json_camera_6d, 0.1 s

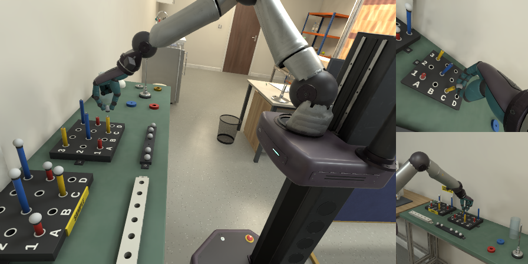R -303 -88 715, -15 87 47, -98 -8 -17, 9, tips 15 34 124, 24 58 125, 7 59 125, -10 43 56, -22 41 51. Base. Camera 1283, 15 -87 -47
{"arm": {"position": [-0.303, -0.088, 0.715], "rotation": [0.104, 0.488, -0.867, -0.983, -0.084, -0.165], "gripper": 0.009, "thumb": [0.015, 0.034, 0.124], "index": [0.024, 0.058, 0.125], "middle": [0.007, 0.059, 0.125], "ring": [-0.010, 0.043, 0.056], "little": [-0.022, 0.041, 0.051]}, "base": [0.000, 0.000, 0.000]}

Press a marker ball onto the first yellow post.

{"arm": {"position": [-0.304, -0.086, 0.715], "rotation": [0.104, 0.488, -0.867, -0.983, -0.084, -0.165], "gripper": 0.000, "thumb": [0.016, 0.048, 0.119], "index": [0.022, 0.050, 0.122], "middle": [0.006, 0.052, 0.122], "ring": [-0.010, 0.043, 0.056], "little": [-0.021, 0.041, 0.051]}, "base": [0.000, 0.000, 0.000]}
